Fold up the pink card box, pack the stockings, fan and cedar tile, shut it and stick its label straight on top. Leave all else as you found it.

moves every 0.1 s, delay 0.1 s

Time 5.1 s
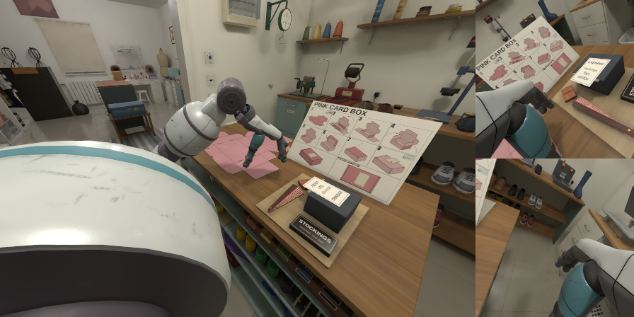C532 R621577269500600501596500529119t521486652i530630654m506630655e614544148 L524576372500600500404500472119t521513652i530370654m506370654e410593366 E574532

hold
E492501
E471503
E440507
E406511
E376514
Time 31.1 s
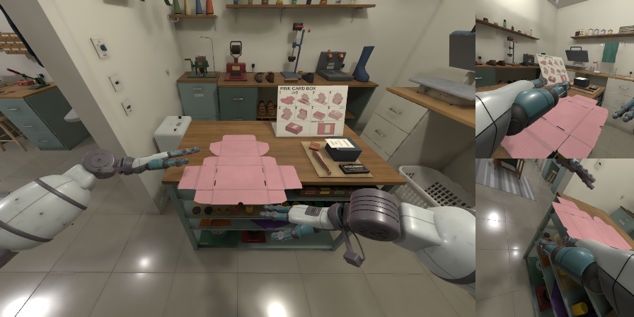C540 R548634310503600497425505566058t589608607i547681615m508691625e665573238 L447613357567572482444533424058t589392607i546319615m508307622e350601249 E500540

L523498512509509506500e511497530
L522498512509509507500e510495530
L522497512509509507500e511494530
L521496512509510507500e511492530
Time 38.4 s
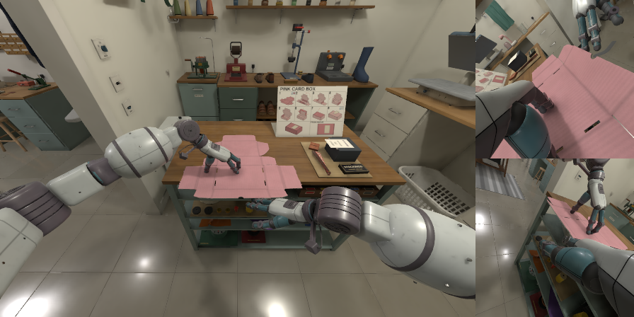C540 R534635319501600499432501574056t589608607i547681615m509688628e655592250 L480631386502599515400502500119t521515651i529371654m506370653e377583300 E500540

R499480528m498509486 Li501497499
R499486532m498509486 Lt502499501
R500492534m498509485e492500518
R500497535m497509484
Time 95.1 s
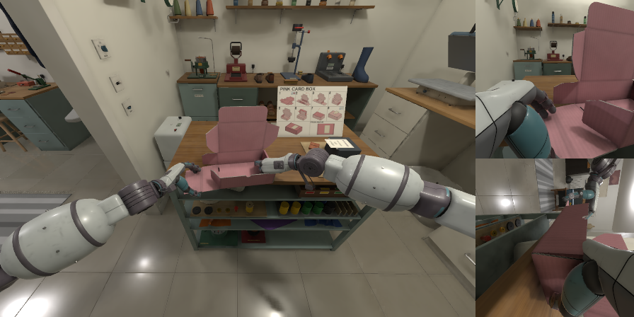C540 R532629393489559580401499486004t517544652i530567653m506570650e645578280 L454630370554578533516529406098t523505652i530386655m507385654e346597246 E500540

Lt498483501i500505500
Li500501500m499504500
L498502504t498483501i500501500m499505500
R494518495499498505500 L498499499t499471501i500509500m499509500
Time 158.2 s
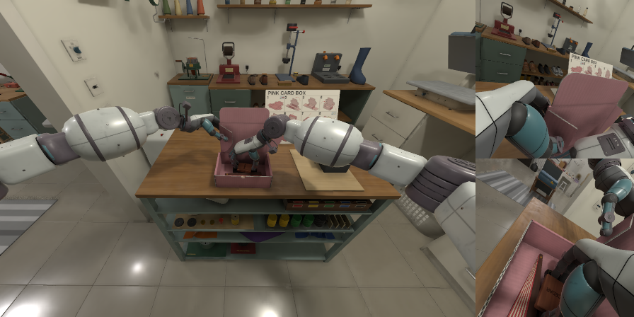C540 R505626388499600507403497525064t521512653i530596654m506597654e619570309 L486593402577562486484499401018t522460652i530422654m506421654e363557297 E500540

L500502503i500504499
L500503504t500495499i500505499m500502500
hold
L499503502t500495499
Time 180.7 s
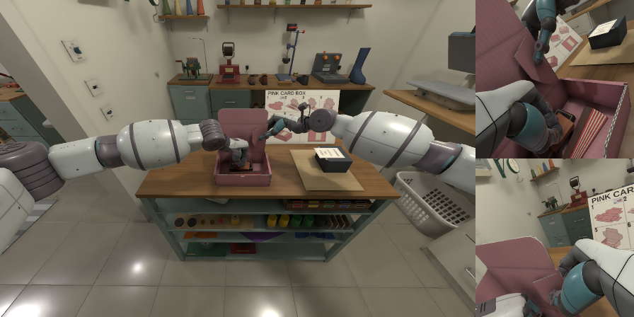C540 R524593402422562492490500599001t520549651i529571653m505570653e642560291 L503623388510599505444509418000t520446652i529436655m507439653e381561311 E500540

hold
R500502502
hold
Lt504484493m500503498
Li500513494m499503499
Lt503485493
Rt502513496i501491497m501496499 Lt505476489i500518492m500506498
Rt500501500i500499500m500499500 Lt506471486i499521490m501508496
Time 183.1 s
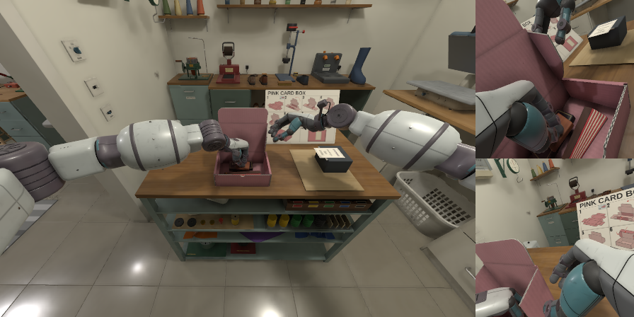C540 R540590400424564490488500599033t522530654i530583655m506584655e648559284 L503623388510599505444509418000t519443650i531438654m505438653e381561311 E500540

R503448503501503481500 L497511497509507500500
R496447504501504481500 L497511497511508500500
R484453504501504481500e483461523 L497511498511508500500
R468464505501503481500e473462532 L496511498511507500500
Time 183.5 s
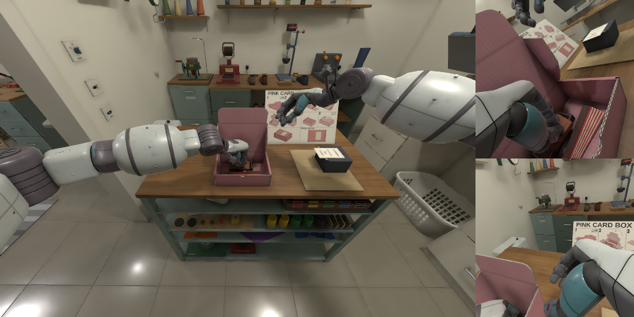C540 R543568401443582496493500600032t521532654i530583655m506584655e646540289 L503623388511598517437520425000t519442650i531438654m505438653e377564307 E500540

R453474506500503482500e464465538 L496511498511507501500
R444481507500503483500e458470540 L495510499511508501500
R446488507501503485500e457472537 L495510500511508500500
R452501505501503487500e459479533 L495510499511507500500
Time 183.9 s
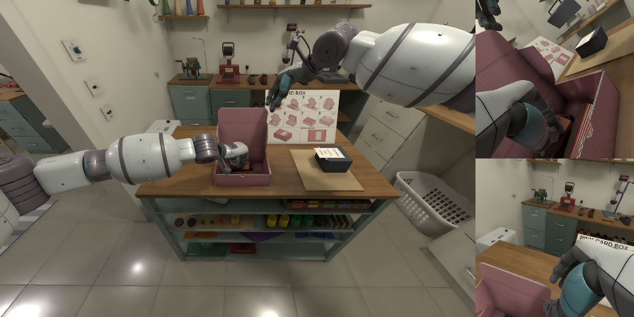C540 R529557402461592498497501600032t521532654i530583655m506584655e635530300 L502623387513595530430530435000t519442650i531437654m505438653e374566304 E500540

R465512504500502490500 L496510500509506501500
R482523504500501495500 L497509501
R496528503
R502518502 L499508502
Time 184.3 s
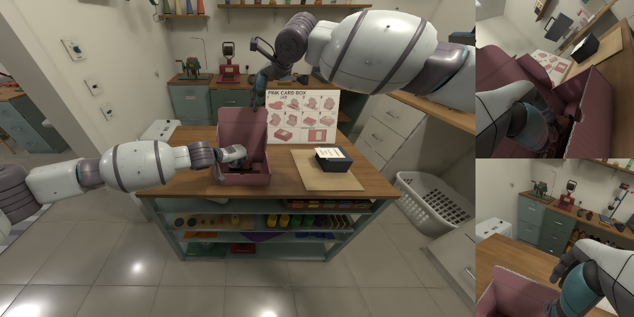C540 R515560403474597499500500600032t521532654i530583655m506584655e623525310 L502623386516590540426537445000t519442650i531437654m505438653e372569301 E500540

hold
L498508502500500500500
hold
hold
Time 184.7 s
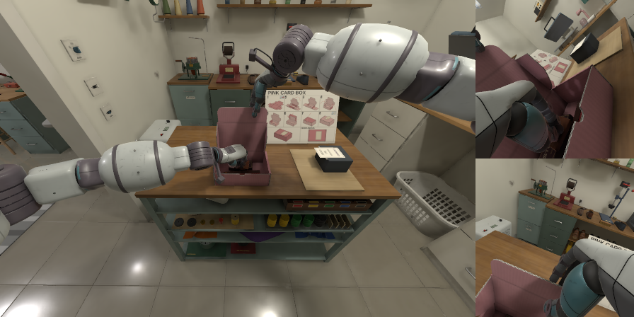C540 R515565403474597500500500600032t521532654i530583655m506584655e623527310 L501623386516590540425537445000t519442650i531437654m505438653e371569301 E500540

hold
hold
R500501501
hold
hold
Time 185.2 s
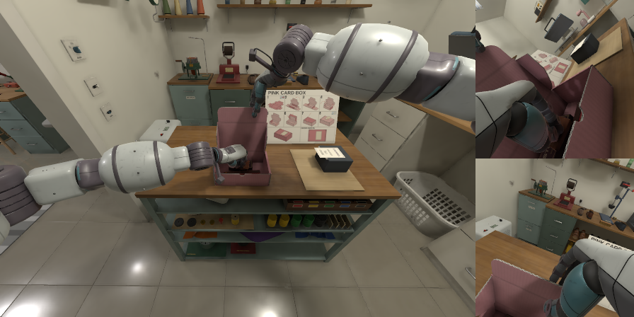C540 R515564403474597500500500600032t521532654i530583655m506584655e623527310 L501623386516590540426538445000t519442650i531437654m505438653e371569301 E500540

hold
Rt500504500i500497500m500497500 L499510502t506477489i497520490m501509496
R500501501501500500500t500506500i500495500m500495500 L499512502t506481491i497517492m501507496
R500502496508500499500t500506500i500495500m500495500 Lt505483493i497515493m501506497
R500504491515500499500t500505500i500495500m500495500 Lt506485495i500515494m502506498
R501505488519500500500t500505500i500495500m500495500e521508484 Lt507487495i502515494m502506498
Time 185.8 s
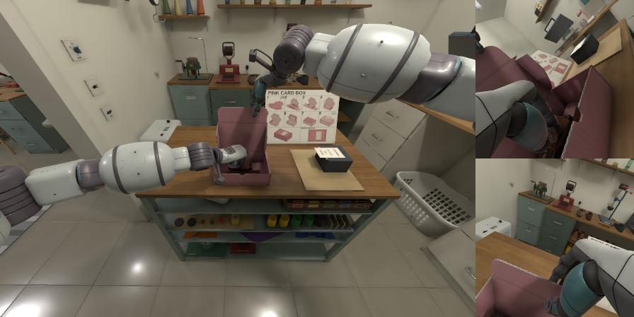C540 R515564403474597504500496600022t521537654i530579655m506579655e624528309 L502623386516590540426538445000t517442650i527436654m505437653e371570301 E500540

R500505489520500500500t500505500i500495500m500494500 Lt506488495i500514494
R500506492520500500500t500505500i500494500m500494500 Lt504490496i498512495m501506498
R500509494519500500500t500505500i500499500m500494500 Li499513495
R500509498519500500500t500505500m500494500
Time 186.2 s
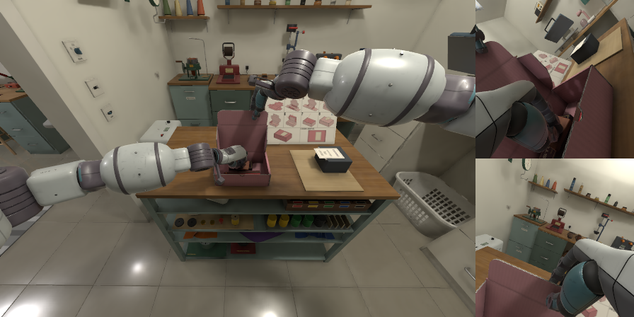C540 R515566399475592530500469595009t522543654i530573655m506572655e632533304 L501624387516590541426538445000t519442650i530436655m506436654e371571301 E500540

R500509500520500500500t500505500m500494500e507523494 Li499512495
R500512503520500500500t500506500m500500499 Lt504490497
R500513505520500500500t500504498i500496499m500498498
R500515507520500500500t500509496i500491497m501495497
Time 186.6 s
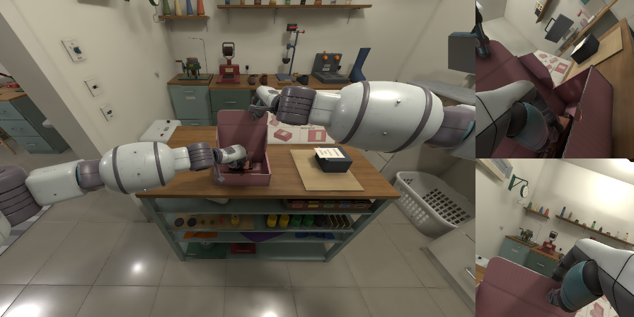C540 R515568399474578557500441581002t522549654i530574655m505570655e636545300 L501623387516590541426538445000t519441650i531436655m506436654e371570301 E500540

R500518509520500500500t501514493i499486495m501491496 Lt504494498i498510496m500504498
R500523511520500500500e497537497 Lt504495498i498509496
R500527514520500500500t500513496e496538497
R500532516520500500500t500512496i500488496m500493497e492540498 Lt504492497i499512495m501505498
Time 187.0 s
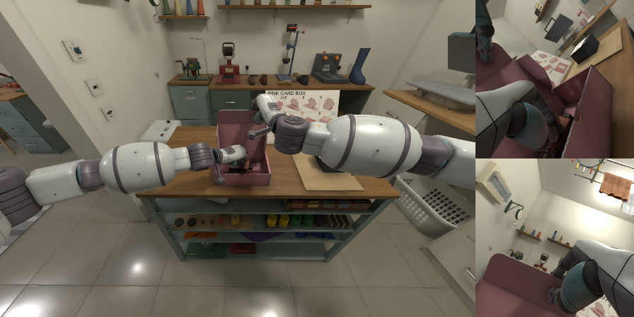C540 R515570401474562574500423564000t523552651i529573654m506569655e636555299 L501623387516590541426538445000t519441650i531435655m506436654e371570301 E500540

R501536517520500500500e490543498 Lt504491497m501506498
R501538518520500500500e487542499
R500535515518500500500 Li498512495
R500519498
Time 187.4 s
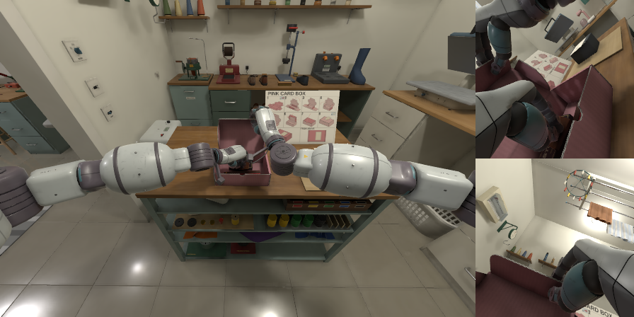C540 R515579407474538589500408539000t522554651i530572654m505572656e633570298 L501624387516590541426538445000t519441650i531435655m506436654e371570301 E500540

R500501478501500500500t501513495i500491497e507503492
R500490466496500500500e515492489
R500490463494500500500e515490489
R500493463492501500500e514491489
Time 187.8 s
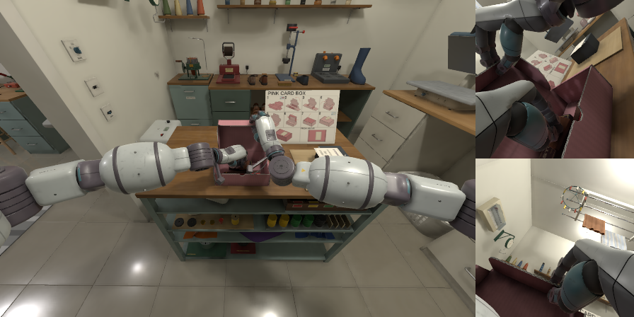C540 R515579399474531591499405532000t522552652i530570654m505571656e634573295 L501623387516590541426538445000t519441650i531435655m506436654e371570301 E500540

R500495465492501500500t501511496i500494498m501493497e512491490
R500498478494500500500t500504499i500498499m500498499
R500501493t500499500i500501500m500501500
hold
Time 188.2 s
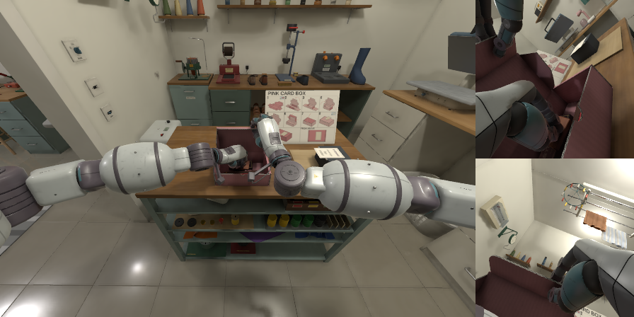C540 R515577385474539588499409541000t522551652i530571654m505571656e639570291 L501624387516590541426538445000t519441650i531435655m506436654e371570301 E500540

Rt500499500m500501500
Rt500499500i500501500m500501500
Rt500497500i500503500m500503500
Rt500491500i500508500m500507499
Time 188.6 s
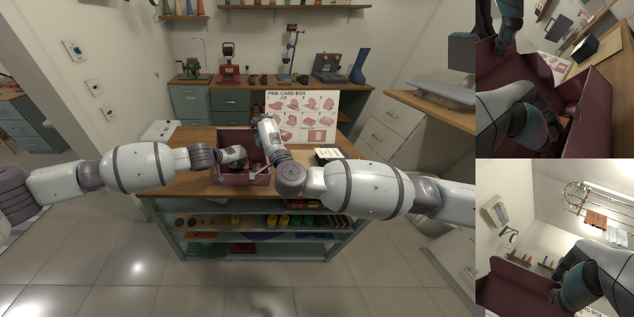C540 R515577385474540588499409541002t522550652i530573654m505573656e639570291 L501624387516590541426538445000t519441650i531435655m506436654e371570301 E500540

Rt500487501i500512500m500510499
Rt500485501i499516500m501510499
Rt499488501m501510499
Ri500504500m501507499
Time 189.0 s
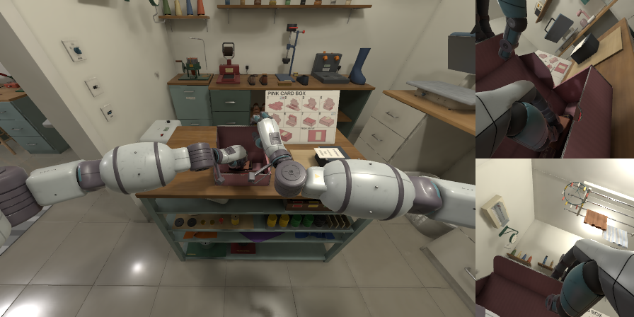C540 R515577385474540588499409541027t522537653i530586654m505584655e639570291 L501624387516590541426538445000t519441650i531435655m506436654e371570301 E500540

Rt500496500i500498500
Ri500496500m500498500
R500500500499500500500
R500493492493500500500i500497500m500497500
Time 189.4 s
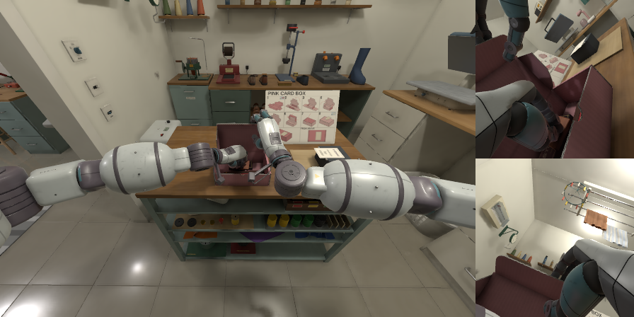C540 R515577385474540588499409541039t521530653i530590654m506590654e639570291 L501624387516590541426538445000t519441650i531435655m506436654e371570301 E500540

R500484486486501500500t500498500i500499500m499500500
R499478489482501500500m500501500e504470505
R497476498481502499500i500501500e498464512
R495476509480503498500e492462518
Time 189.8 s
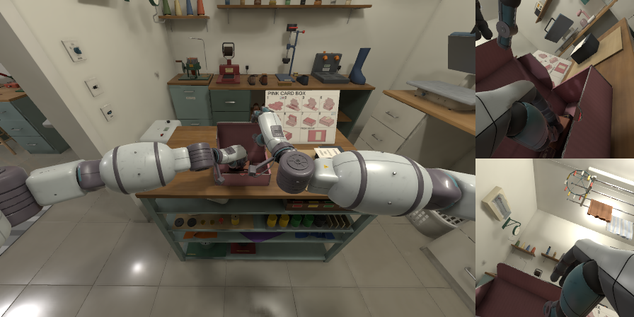C540 R515571380475552581500416554039t521528653i530588654m506588654e641564292 L501623387516590541426538445000t519441650i531435655m506436654e371570301 E500540

R494476516480503497500t500498500i500502500m500502500e488462520
R494480519481503496500t500495500i500505500m500505500e486465520
R494484519482503496500e482468520
R494490519482503496500e481470519
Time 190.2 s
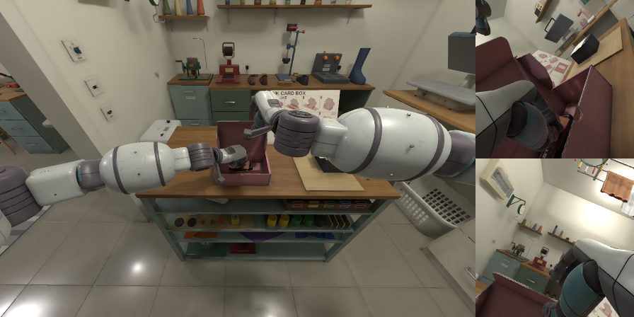C540 R513562384480573566499433574044t521526653i530590654m506591654e637549299 L501623387516590541426538445000t519441650i531435655m506436654e371570301 E500540

R494492520481503496500e479472519
R494495521481503495500
R493497522482502495500
R493499523482502495500
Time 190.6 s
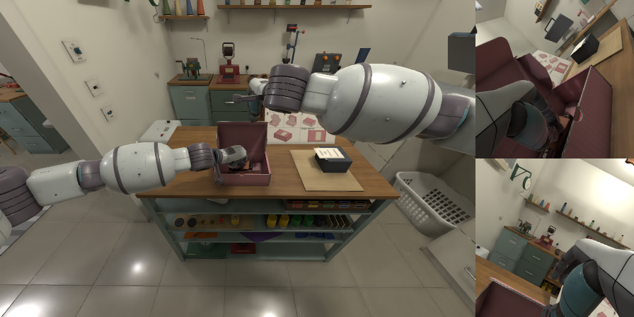C540 R511560391489590543499457590050t521523653i530593654m506594654e626536309 L501624387516590541426538445000t519441650i531435655m506436654e371570301 E500540

R493501525482502495500
R492503528483502494500e466481521
R491507530484502493500
R494506521490501495500
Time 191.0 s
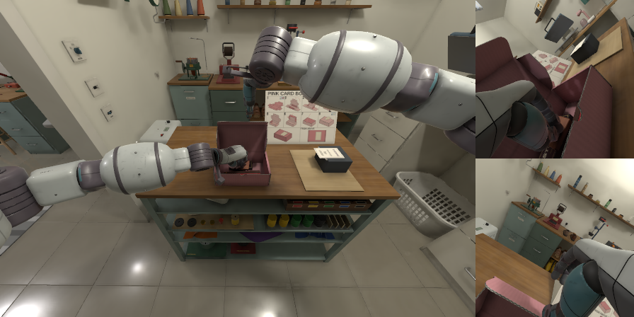C540 R508560399496597522499478597050t521523653i530593654m506594654e616531315 L501624387516590541426538445000t519441650i531435655m506436654e371570301 E500540

R498504510
hold
hold
R500504504 L498498502t505488495i498515494m501507497
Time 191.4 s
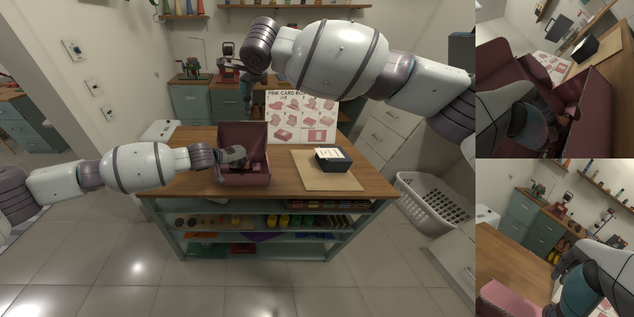C540 R507561403500599513499487599050t521523653i530593654m506594654e610529318 L501623387516590541426538445000t519441650i531435655m506436654e371570301 E500540

R499507508500501500500 L496484499t506478489i498522490m501511495
R499508509 L494470489499501500500t506477489e488477496
R500505507 L490464475t506478490i499520491m501510495e481474490
R500504505 L483466464499502500500t506487494i500514493m501506496
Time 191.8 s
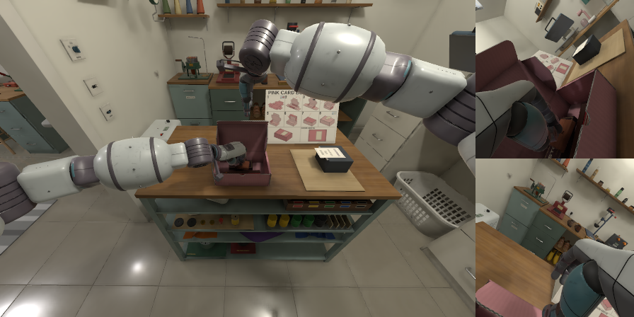C540 R507563405500599513500487599050t521523653i530593654m506594654e609529318 L500616383516590540425537445000t517441650i528435655m506436654e367563298 E500540

R500505505501501500500 L476472461498503501500t505503500i502500499m500497499
R499507505 L465480469495507504500t504515503i502492500m500491500
R499509504 L455487478492511506500t504516503i501492500
R500509500499500501500 L452491487491512506500t503514503i501494500
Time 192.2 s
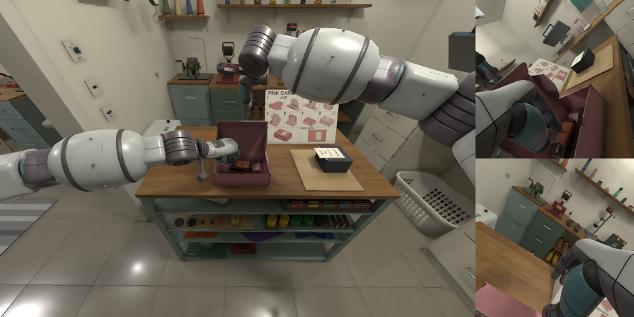C540 R507565407500599514501486599050t521523653i530593654m506594654e608531319 L491606371515592537422534448000t518444650i529432654m506432654e358555291 E500540

R501507497498500501500 L455493491491512506500
R501505495 L457495498490513507500t500503501i500498500m500498500e489483485
R500505495498500500500 L457495507489514507500t500506500i500495500m500495500e494500491
R499510487 L459496517488515507500t500508500i500492500m500492500
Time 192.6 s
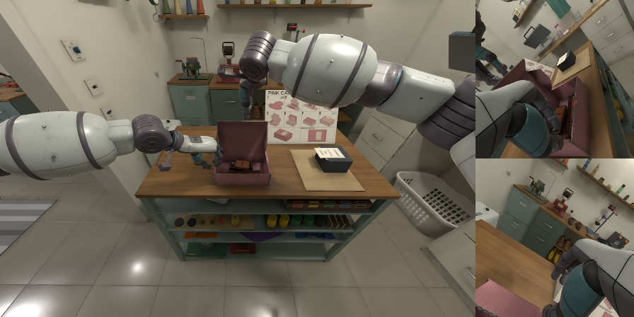C540 R507568406500599512501488599050t521523653i530593654m506594654e609533319 L470603366511597522410519461013t521459653i530425654m506425655e348543280 E500540

R499518473 L463497526488516508500t500510500i500490500m500490500
R500523463e515507492 L468497533489516508500t500511500i500489500m500489500
R501524461500500500500 L470497536489516508500t500509500i500491500m500491500
R500523466501500500500t500499500 L478498541491512507500
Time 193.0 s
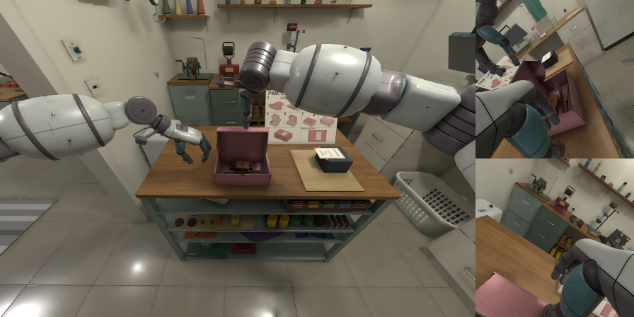C540 R506575395499599512501488599049t522524653i530593654m506594654e614535316 L455602376505600506402506480038t521471653i530413654m506413655e354544288 E500540

R500523473501500499500 L490501547495506504500e534499538
R500521480501500499500t499498500 L500505552e536500537
R500521484t499498501 L504505554e537502534
R500519487 L507505553e541503535
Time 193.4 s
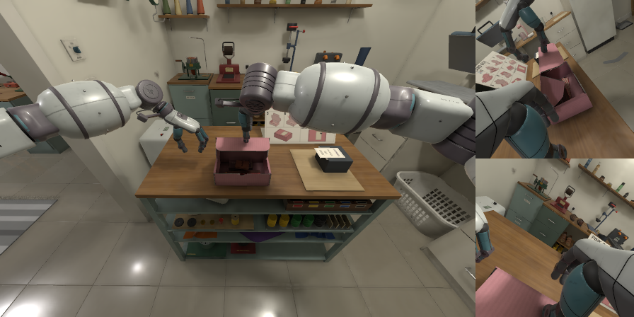C540 R506581385500599513501487599050t522523653i530593654m506594654e617538314 L450602392501600499401501488045t521475653i530409654m506409655e364544299 E500540

R500520490498500500500 L510507552e545504535
R500516494498500500500 L518509546
R501510498 L530512536
R501504500t500502499 L542515523
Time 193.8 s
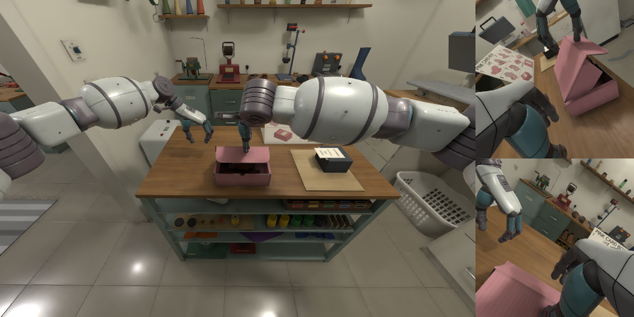C540 R506588380500599512501488599053t521520654i530593654m506594654e618542314 L454604412501600499401501488045t521475653i530409654m506409655e382546313 E500540

Rt500503499 L548516511e533505518
Rt500503499 L550517503e527503513
R500501501500500500500t500503500 L551516501e527504513
Rt500503500 L551516501e528507512
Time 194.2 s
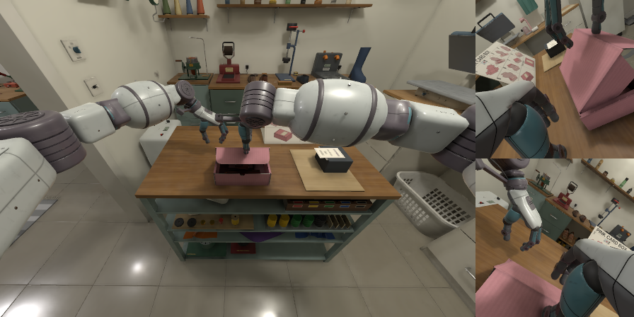C540 R506589380500599511501489599052t521521653i530593654m506594654e618542314 L472610418500600499401500488045t521475653i530409654m506409655e396548321 E500540

L551516501e530508512
L549515500e529507510
Rt501503500 L547515497e528507509
L537513492
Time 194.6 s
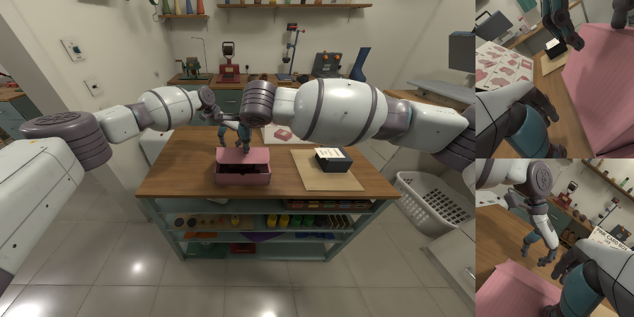C540 R506589380500599511501489599051t521522653i530593654m506594654e617542314 L495617418500600499401500488045t521475653i530409654m506409655e411552326 E500540

L522509483
L507506482
L500502490
hold
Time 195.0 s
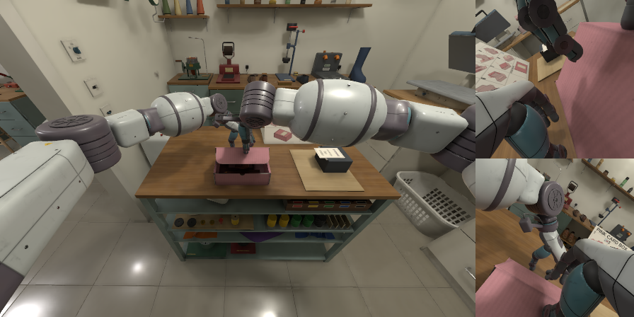C540 R506589380500599511501489599050t521523653i530593654m506594654e617542314 L503621413500600500401500488045t521475653i530409654m506409655e410553326 E500540

hold
hold
R500509498507500500500t500504500i500497500m500497500 L501501494
R500517494513500500500i500498500m500499500 L501501488
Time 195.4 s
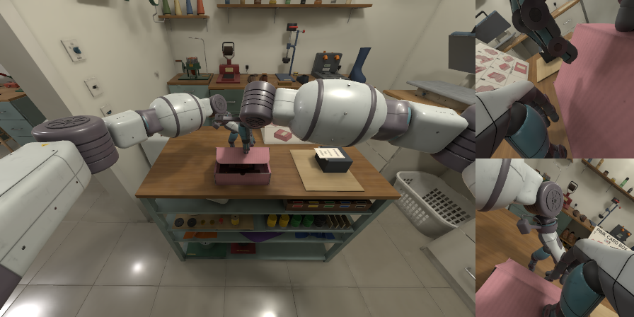C540 R506589380500599511501489599050t522523653i530593654m506594654e618543313 L504621412500600500401500488045t521475653i530409654m506409655e409553325 E500540

R500522490516499500500t501515498i500491499m500495499e508516494 L500501489
R500521490516499499500t502520496i500489498m500494499 Le495496499
R500522491516500499500t502514498i500494499m500497499 L501501498t503501500
R500522493517500500500t501503499i500502500m500501500
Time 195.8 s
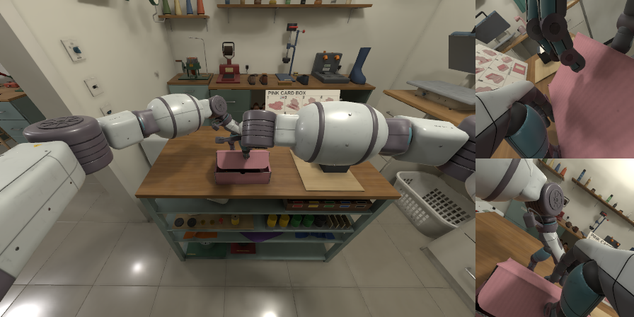C540 R506595377500596529500471596036t521530652i530584653m506589654e620547312 L504621409500600500401500487045t518474653i529409654m506409655e407552325 E500540

R500522495517500500500t501493502i500506502m500501501 Lt504501501
R501519496516500500500t501494502 Lt505501501
R500512499511500500500m500500501 Li502499501
R500506501e498503500 Lt506501501
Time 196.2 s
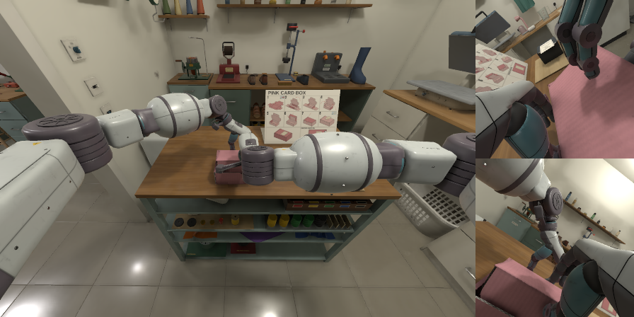C540 R506602374500587549500451587046t521522654i530588655m506589654e621556310 L504621409500600500401500487045t519475653i529409654m506409655e407552325 E500540

Rt501506500e499498501 Lt506501500
Rt502509500
R501502502499500500500t502508499i500503500m500502500 Li501501500
R501504501494500500500t502508499
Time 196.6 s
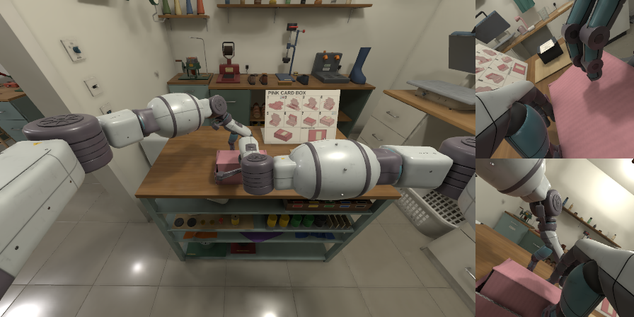C540 R506603374499585552500448585049t520520654i530588655m506589655e621557310 L504621410500600499401500487046t521475653i530408655m506409655e407552325 E500540

R500506500487500500500t502509499 Li501501499
R499507499483500500500t502507499i500502500m500502500e500490502
R499507499482499500500e497488503 Lt504500500
R500506499482500500500 Li500499500
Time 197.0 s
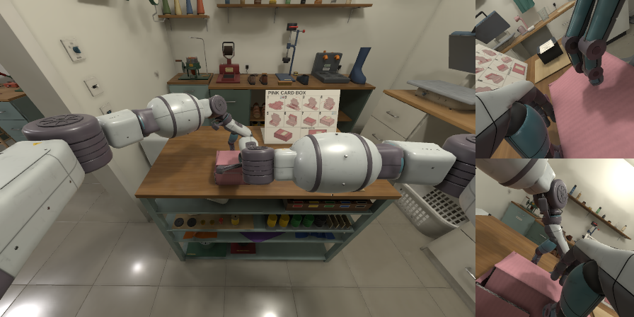C540 R506606372500592538500462592046t521525653i530592655m506591655e621555310 L504621409500600499401500488046t522476653i531410654m506409655e407552325 E500540

R500506499482500500500 Lt502499500
R500505499482500500500t501501500 Li499499500
R500506499482500501500t500499500e497493503 Lt500499500
R500506500482500501500t499496500e495492504 Lt499499500
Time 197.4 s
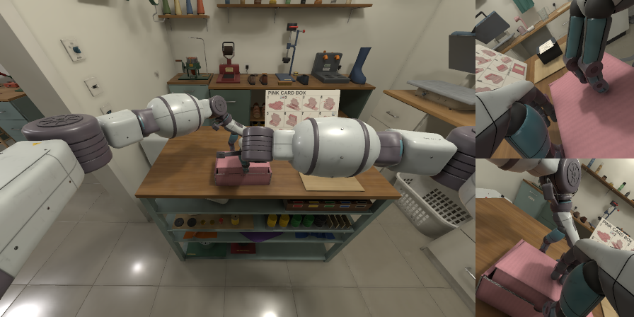C540 R506609371500599514499486599045t523528653i530592655m506593655e620552312 L504621409500600500401500488046t524476653i530409654m506409655e407552325 E500540

R500506501482500500500
R500507501481500500500m500498499 Lt498500500
R499507502482500500500i500499499m500499499 Lt498500500
R500505502489500500500 Lt498500500
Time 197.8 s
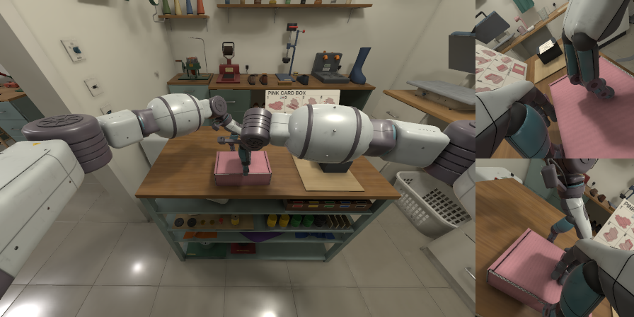C540 R506611370500599489499511599048t522524653i530593655m506592654e617550314 L504621409500600500401500488045t523475653i530409654m506409655e407552325 E500540

Ri501499500m500501501
R500505498
hold
R500502498t499501501m500498500 L499498502
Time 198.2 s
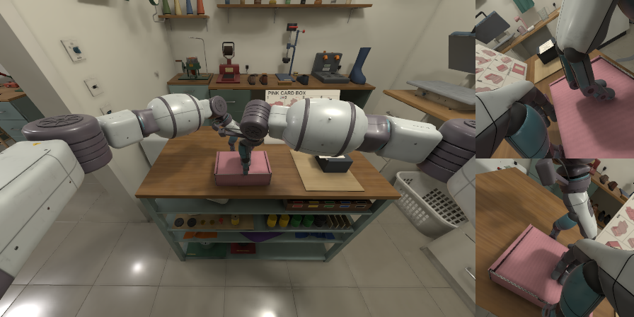C540 R506611371500598480500520598048t522524653i530593654m506593655e616550315 L504621409500600500401500488045t522475653i530409654m506409655e407552325 E500540

R500488499498499500500t499504500i500496500m500494499 L495485508500499500500
R503473500498498500500t500505500e502484500 L489469514501498501500
R513467505497492499500i500496500m500497500e508480496 L482459512501498500500
R524475508495486498500i500499500e515484491 L477459504500499500500t500498500i500501500m500502500
